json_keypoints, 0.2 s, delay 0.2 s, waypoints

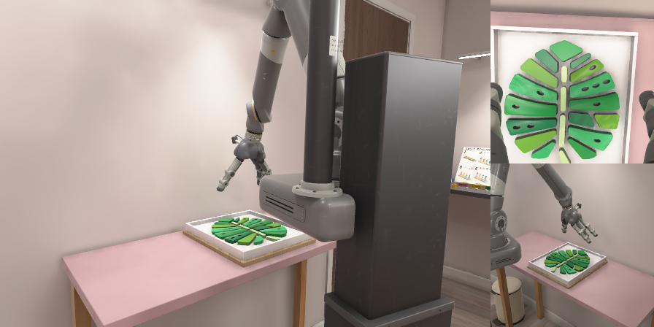R 544 41 1045, 32 8 -94, 25 -97 1, 152, tips 0 -93 176, 30 125 156, 0 90 178, -30 125 157. Base. Camera -535 515 1259, 91 -41 -12, -41 -91 1
{"arm": {"points": [505.5, 32.4, 1157.8, 522.5, 124.7, 1043.8, 566.1, -41.9, 1045.4], "thumb": [0.0, -92.9, 176.0], "index": [30.3, 125.0, 156.5], "middle": [0.0, 90.3, 178.3], "ring": [-30.3, 125.1, 156.6]}, "base": [0.0, 0.0, 0.000]}

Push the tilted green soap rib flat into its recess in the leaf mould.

{"arm": {"points": [512.1, 43.9, 1170.2, 534.8, 138.8, 1059.3, 579.8, -27.5, 1060.0], "thumb": [0.0, -92.8, 176.0], "index": [30.3, 125.6, 155.8], "middle": [0.0, 90.2, 178.3], "ring": [-30.3, 125.2, 156.3]}, "base": [0.0, 0.1, 0.000]}
